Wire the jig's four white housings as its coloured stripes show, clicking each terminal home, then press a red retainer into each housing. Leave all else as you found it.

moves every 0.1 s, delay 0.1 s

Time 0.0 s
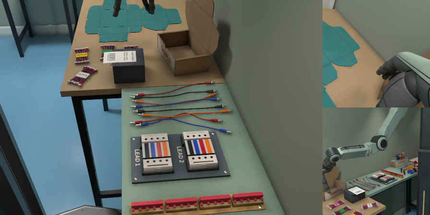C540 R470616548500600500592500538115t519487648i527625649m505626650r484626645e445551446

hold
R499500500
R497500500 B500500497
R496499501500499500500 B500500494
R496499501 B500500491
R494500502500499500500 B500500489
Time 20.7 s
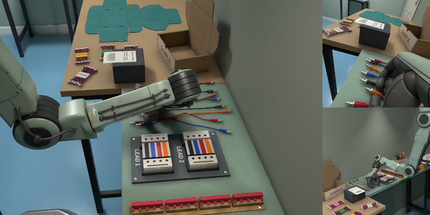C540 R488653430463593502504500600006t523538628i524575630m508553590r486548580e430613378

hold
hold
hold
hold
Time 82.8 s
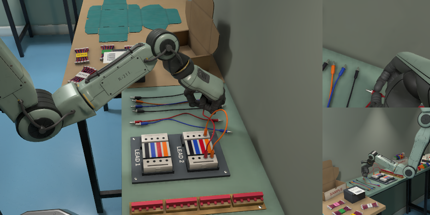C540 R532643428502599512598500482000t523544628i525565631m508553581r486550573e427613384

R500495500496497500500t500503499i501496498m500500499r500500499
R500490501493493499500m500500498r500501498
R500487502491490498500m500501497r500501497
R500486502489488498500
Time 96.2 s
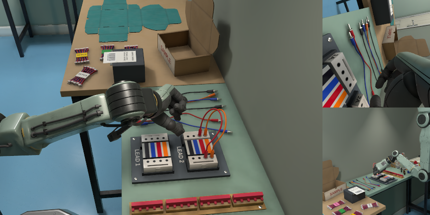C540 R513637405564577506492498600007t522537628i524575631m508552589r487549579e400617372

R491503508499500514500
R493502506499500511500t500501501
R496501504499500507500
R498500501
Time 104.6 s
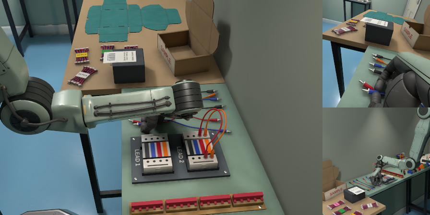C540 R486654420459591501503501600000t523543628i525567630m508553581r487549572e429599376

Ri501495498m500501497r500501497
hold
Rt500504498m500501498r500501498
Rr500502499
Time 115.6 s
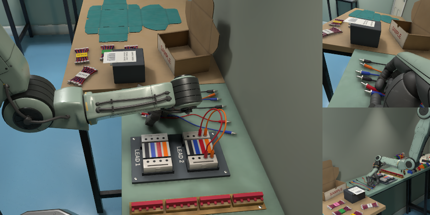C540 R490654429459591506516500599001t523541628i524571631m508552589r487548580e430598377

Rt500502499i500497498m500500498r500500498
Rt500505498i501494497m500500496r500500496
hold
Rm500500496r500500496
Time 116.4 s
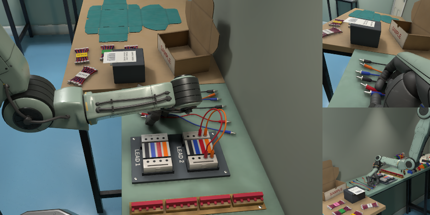C540 R490654429459591506516500599001t523541628i524570631m508552582r487548574e430598377

Rm500500496r500501497
Rm500500497r500501497
Rm500501498r500501497
Rm500501498
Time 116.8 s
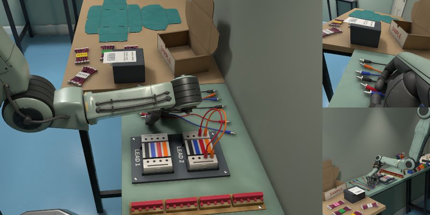C540 R490654429459591506516500599001t523541628i524570631m508553578r487549570e430598377

Rm500501499r500502498
hold
hold
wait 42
R499498500
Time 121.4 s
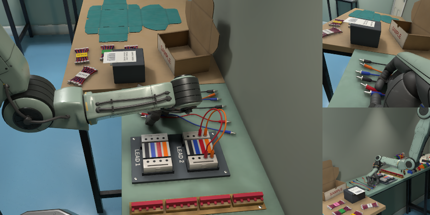C540 R490654429459591506516500599001t523541628i524570631m508554576r487552567e430598377

R499495500
R500491500
R500487500
R500485500
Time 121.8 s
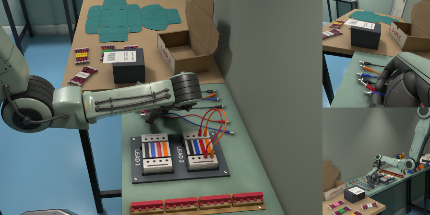C540 R490650429459591506516500599000t522542628i524568630m508554576r487552567e429599377

R500486500t501505498i501495498
R500490500t500503499
R501494501t499498502i499502502m499499514r500497513
Rt500501502i500499502
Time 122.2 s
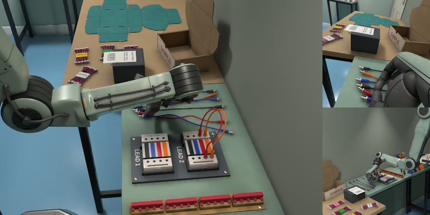C540 R490645429459591506516500599000t523547627i525564629m508554576r487552567e429599377

R500499500t500502502i500498502
Rt500504501r500500503
Rt500501500i500499500
Rt500502499i500498499m500500499
R503501499t500499499i500501499
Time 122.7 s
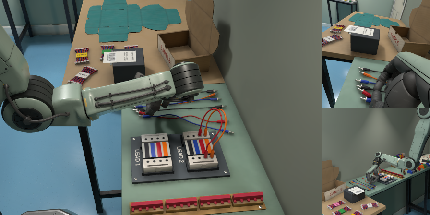C540 R490645429459591506516500599000t522547629i525564631m508552589r487549580e429598377

R506501498t500494499i499506499m501500500
R508501497t500491501i499510500m500500501
R508501497t500492500i499509500
R507501498
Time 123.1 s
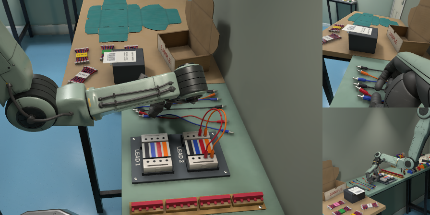C540 R493645428459591506516500599001t522541629i524571631m508552590r487549580e432598377

R506501498
R504501499
hold
hold
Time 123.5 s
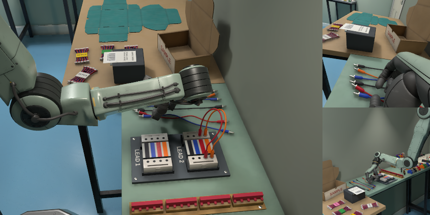C540 R495646428459591506516500599006t522538628i524574631m508552590r487549580e434597377

hold
R499500500
R497502500
R495503501500499500500
R495503501
R495503501500498500500
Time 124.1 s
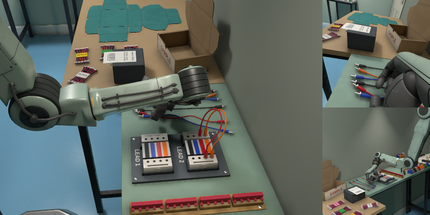C540 R494646428459591506515500599006t522538629i524574631m508552590r487549580e433597377

R495503501
R496502500500499500500
R496502500500499500500
R495503501500498500500
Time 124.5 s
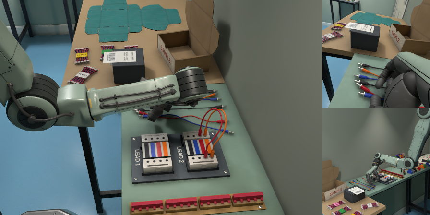C540 R492648428459591505513500599006t522538628i524574631m508552590r487549580e432598377

R495503501
R496503501500499500500
R496503501500499500500
R495503501500499501500
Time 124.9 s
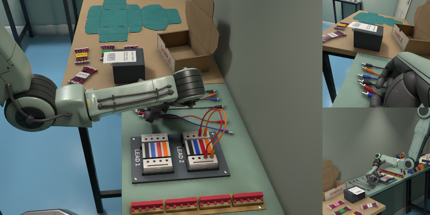C540 R490649429459591504511500599006t522538629i524574631m508552590r487549580e431598378

R495503501500499500500
R496504500500499500500
R498505500
R500505500
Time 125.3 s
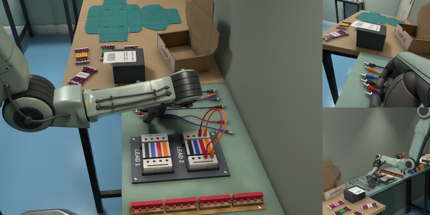C540 R488651429459591504509500600006t522538628i524574631m508552590r487549580e430598377

R501505500
R500505500
R500500500
Ri499502501
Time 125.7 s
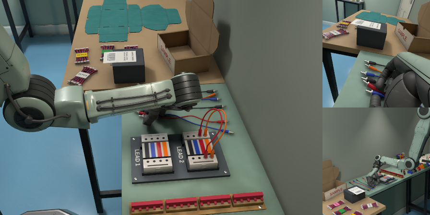C540 R488652429458591504509500600005t522538629i524573629m508552590r487549580e430598378

hold
hold
hold
hold
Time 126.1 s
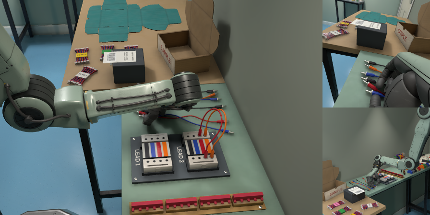C540 R488652429458591504509500600006t522538628i524574630m508552590r487549580e430598378

hold
Rt500504500i500497500
Rt500505500i500496500
Ri500496500
Rt500503500i500496500
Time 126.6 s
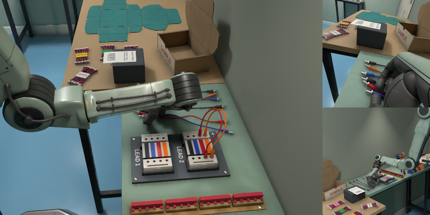C540 R488652429458591504509500600000t522542628i524571630m508552590r487549580e430598378

Rt500502500i500496500
Rt500502500i500496500
Rt500503500i500496501
Rt500504500i500496501
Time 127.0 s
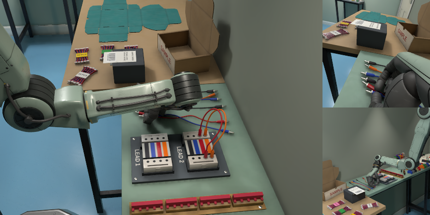C540 R488652429458591504509500600000t522544629i525567630m508552590r487549580e430598378

Rt500500499i500501500
Rt500502498i500499499m500500499r500500499
Rt501504497i501497497m500500496r500500496
Ri501496498
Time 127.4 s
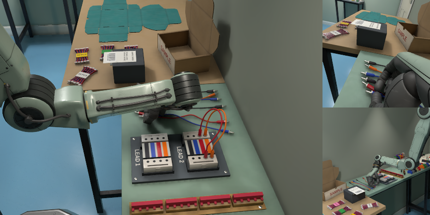C540 R488652429458591504509500600000t522544629i525567630m508552589r487549579e430598378

Rt501505498i501495498m500500496r500500496
Rm500500496r500500497
R500501500m500500496r500500497
Rm500500496r500500497
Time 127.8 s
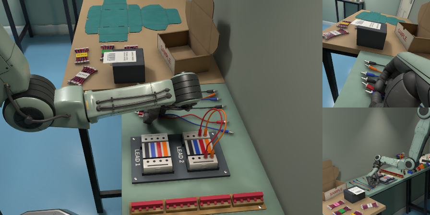C540 R488652429458591504509500600000t522544629i525566630m508553584r487549574e430598378

Rm500500496r500501497
R499500500
Rm500500497r500501497
R500501500m500501497r500501497
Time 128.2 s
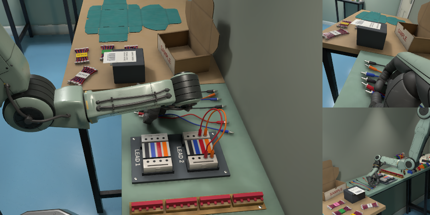C540 R488652429458591504509500600000t522544629i525566630m508553579r487550571e430598378

R500501500
hold
Rm500501499r499501499
hold
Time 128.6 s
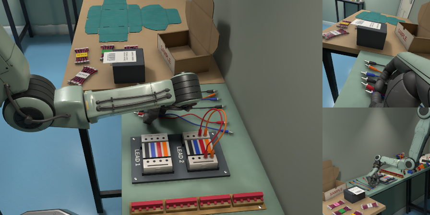C540 R488652429458591504509500600000t522544629i525566630m508554576r487551568e430598378

hold
R500498500
R500495500
R500491500
R500487500
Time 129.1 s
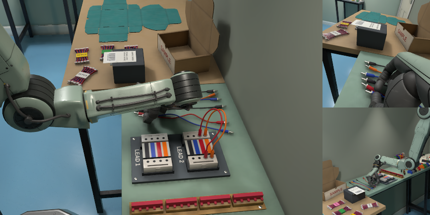C540 R488651429458591504509500600000t522544629i525566630m508554576r486551568e430598378

R500485500
R500486500
R500490500
R500494500
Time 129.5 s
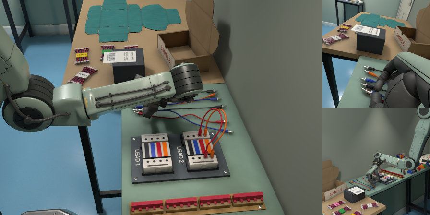C540 R488645429459591504509500600000t522544629i525566630m508554576r486551568e430598378

R500497500
hold
hold
R501502500500504500500
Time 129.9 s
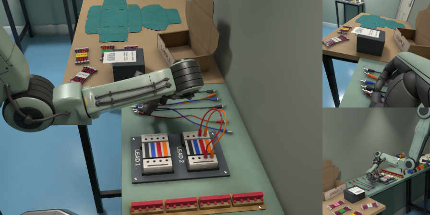C540 R488644429459591504509500600000t522544629i525566630m508554576r486551568e430598378

R503503500500508500500
R504504500500511499500
R505504501500514499500
R505504501500515500500
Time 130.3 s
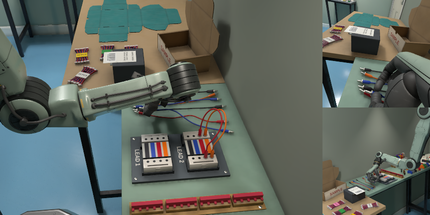C540 R489645429459591508520500598000t522544629i525566630m508554576r486551568e427599377

R505503500500515499500
R503507500500513499500
R502510501500511499500
R501509500500508499500
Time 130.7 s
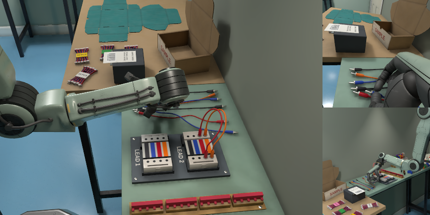C540 R491647430463591517541500591000t522544629i525566630m508554576r486551568e420601375

R501506500
R500503500500501500500
hold
hold
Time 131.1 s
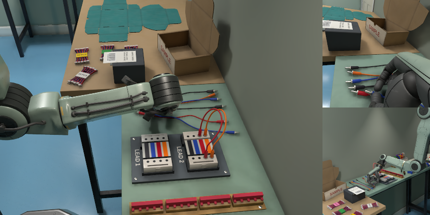C540 R492650430464591519548500588000t522544629i525566630m508554576r486551568e417601374

R500501500
R500503500
R500504500
R500504500
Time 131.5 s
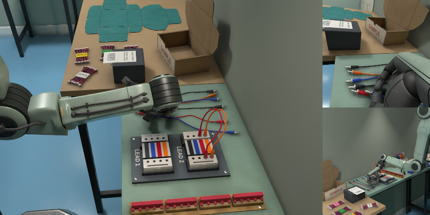C540 R492651430464591519548500588000t522544629i525566630m508554576r486551568e417601374

R500504500
R500504500
R500503500
R500503500
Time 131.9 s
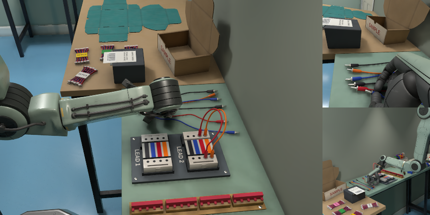C540 R492652430464591519548500588000t522544629i525566630m508554576r486551568e417601374

R500503500
hold
hold
Ri500496498m500499501r500500501
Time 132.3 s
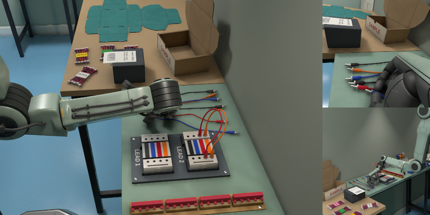C540 R492653430464591519548500588000t522544629i525566631m508554576r486551568e417601374

Rt500500499i500501499m500499506r501498505
Rt500496500i499506500m500501508r501497508
Rt500494500i499508500m500499511r500499507
Rt500494501i499508501r500499507
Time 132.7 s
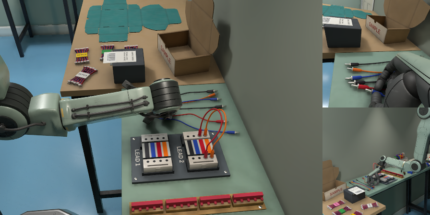C540 R492653430464591519548500588000t522543628i525569630m508554582r487549574e417601374

Ri499507501r500500505
Rm500500502
hold
Rm500500501
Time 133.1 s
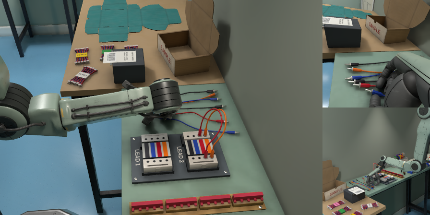C540 R492653430464591519548500588007t522538629i524576630m508552589r487549579e417601374

Ri499502501
R500497500
R500490500i499501502
R504484497i500499501
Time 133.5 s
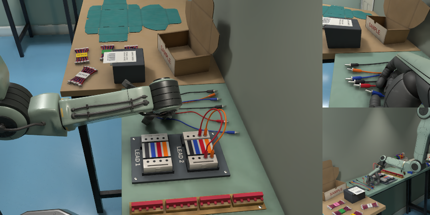C540 R492652430465591519548500588008t522538629i523577631m508552589r487549580e417601374

R512480491500502501500i500497500
R515485489501503501500
R511497492i500498499
R505505496500501500500
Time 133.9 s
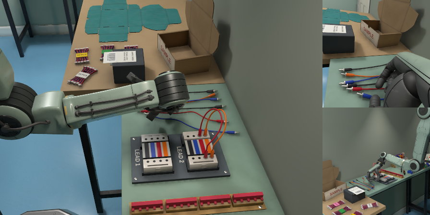C540 R497646426464591521550499587007t522538629i523575631m508552589r487549580e421601374

R501507499
R499506500
hold
hold
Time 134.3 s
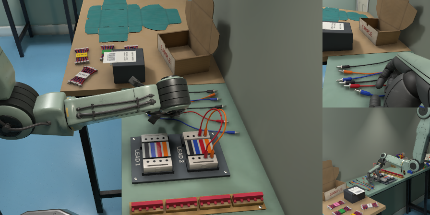C540 R497648426465591521551500586006t522538629i524575631m508552589r487549580e421601374

hold
R499501501500499500500
R497501502500498500500
R496501503500497500500
R496502504500496500500
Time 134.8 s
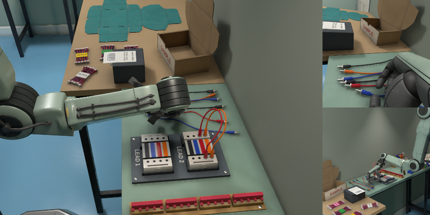C540 R496648426464591521549500587006t522538629i524575631m508552589r487549580e421601374

R496502504500496500500
R496502503500497501500
R496502503500497501500
R496501503500496500500
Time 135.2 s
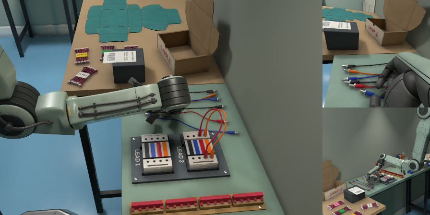C540 R494649428463591519545500590006t522538629i524575631m508552589r487549580e422600375

R495501503500496500500
R496502504500497500500
R496502504500497500500
R497503502500497500500
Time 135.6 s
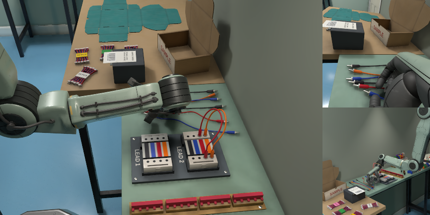C540 R492650429462591516539500592006t522538629i524575631m508552589r487549580e422600375

R499504501
R500505500
R500505500
R499505500
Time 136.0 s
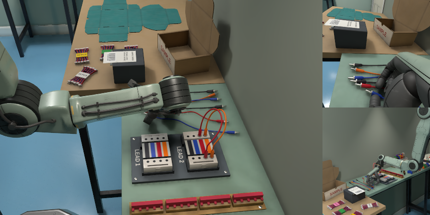C540 R492652430461591515537500593006t522538629i524575631m508552589r487549580e422600375

R499504500
R500503500
R500504500
R500500500
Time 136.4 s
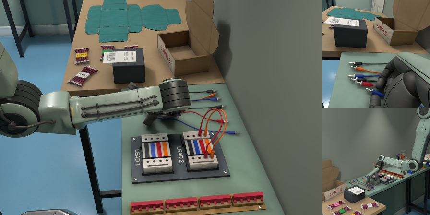C540 R492653430461591516537500593006t522538629i524574630m508552589r487549580e422600375

hold
hold
hold
hold
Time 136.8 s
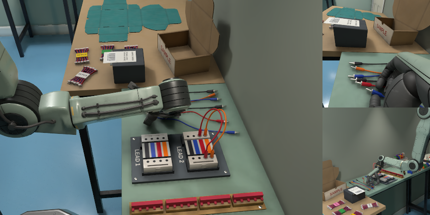C540 R492653430461591516537500593006t522538629i524574630m508552589r487549580e422600375

Ri500501501
Ri500498501
Rt500504499i501495500
Rt500504500
Rt500504500i501495500
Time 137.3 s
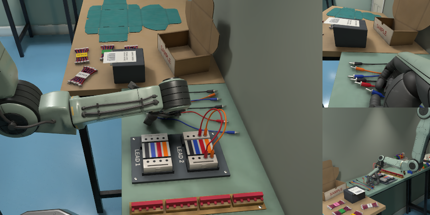C540 R492653430461591515537500593003t522540629i524572631m508552589r487549580e422600375

Rt500503500i500495500
Rt500503500i500495500
Rt500503500i500495500
Rt500504500i501495500
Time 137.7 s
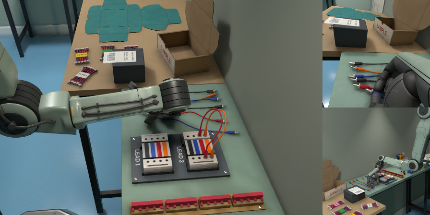C540 R492653430461591515537500593000t522543629i525566631m508552589r487549580e422600375

Rt500501499i500498499
Rt500504498i501496498m500500498r500500498
Rt500506496i501494496m500500496r500500496
hold
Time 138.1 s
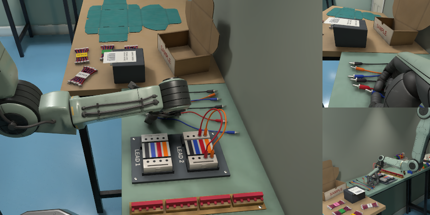C540 R492653430461591515537500593000t522544629i525566631m508552588r487549578e422600375

Rt501506497m500500496r500500496
Rm500500496r500500497
Rm500500496r500500497
Rm500500496r500501497
